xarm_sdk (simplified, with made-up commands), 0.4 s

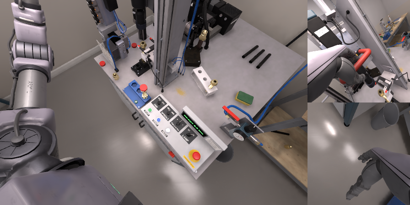R 7 -413 589, -67 -19 -71, 73 -5 -68, 96, tips 15 -12 123, 26 106 124, 5 106 125, -16 106 122, -40 102 103. L 528 505 1371, 30 -27 -92, -68 61 -40, 30, tips 15 -25 124, 23 -73 125, 5 -68 125, -11 -40 65, -27 -37 60. Base. Head 40 68. Camera 204 36 1635, 29 24 -93, 64 -77 0
right.set_servo_cartesian([7.5, -413.3, 588.7, -136.6, 10.2, 95.5])
right.set_gripper_position(850)
right.move_thumb(15.0, -12.1, 123.0)
right.move_index(25.9, 105.5, 124.4)
right.move_middle(5.0, 106.4, 125.3)
right.move_ring(-16.1, 106.3, 121.7)
right.move_little(-39.7, 102.1, 103.1)
left.set_servo_cartesian([528.2, 505.3, 1371.3, -156.4, 0.0, -132.0])
left.set_gripper_position(264)
left.move_thumb(15.3, -25.4, 124.0)
left.move_index(22.8, -72.9, 125.4)
left.move_middle(5.0, -67.6, 125.0)
left.move_ring(-11.3, -40.1, 65.4)
left.move_little(-27.0, -37.3, 59.8)
base.move(0.0, 0.0, 0.0)
head.move(39.7, 68.2)

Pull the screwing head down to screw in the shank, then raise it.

right.set_servo_cartesian([7.4, -413.5, 588.8, -136.6, 10.2, 95.5])
right.move_thumb(15.0, -12.0, 123.1)
right.move_index(25.9, 105.4, 124.4)
right.move_middle(5.0, 106.3, 125.3)
right.move_ring(-16.1, 106.2, 121.8)
right.move_little(-39.7, 102.0, 103.2)
left.set_servo_cartesian([528.8, 504.6, 1367.8, -156.4, 0.0, -132.0])
left.set_gripper_position(202)
left.move_thumb(15.4, -30.0, 124.0)
left.move_index(22.8, -72.8, 125.4)
left.move_middle(5.0, -61.2, 125.0)
left.move_ring(-11.4, -40.1, 66.0)
left.move_little(-27.2, -37.2, 59.8)
head.move(39.5, 68.1)
